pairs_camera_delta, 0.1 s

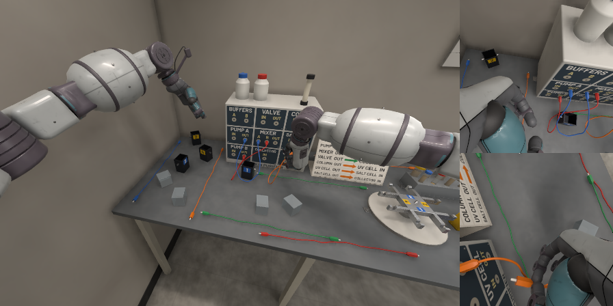R 254 22 768, -25 8 97, 30 95 0, 0, tips 26 50 133, 32 66 136, 8 55 83. L -105 -143 682, 56 83 2, 4 0 -100, 7, tips 24 -39 133, 26 -78 135, 9 -54 93. Base. Camera 1413, 0 -82 -58

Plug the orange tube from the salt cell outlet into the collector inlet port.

R: position x=-29 y=+18 z=+43 rotation rx=+6.5 ry=-6.8 rz=-2.4 thumb thumb_x=+0 thumb_y=+12 thumb_z=-7 index index_x=-1 index_y=-12 index_z=-8 middle middle_x=+0 middle_y=+0 middle_z=+1 | L: position x=+0 y=+0 z=+0 grip=-1 thumb thumb_x=+0 thumb_y=+0 thumb_z=+0 index index_x=+0 index_y=+0 index_z=+0 middle middle_x=+0 middle_y=+1 middle_z=-1 | base forward=+0 left=+0 turn_left=+0.0
